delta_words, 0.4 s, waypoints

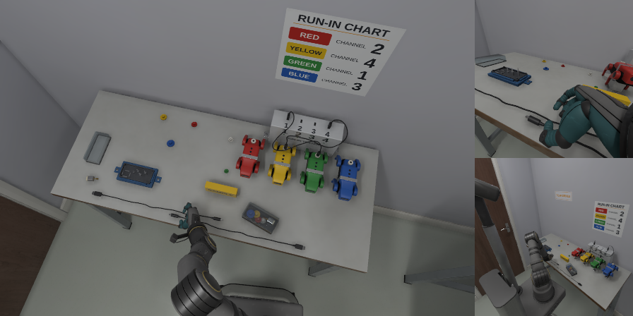R -201 1200 274, -59 80 14, 23 0 97, 14, tips 14 21 91, 15 58 91, 6 36 62. Base. Camera 1245, 0 92 38, 100 0 0

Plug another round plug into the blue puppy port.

R left 4 down 11 away 1 cw 1 tipleft 1 open 1t500501500i500500500 B500500500
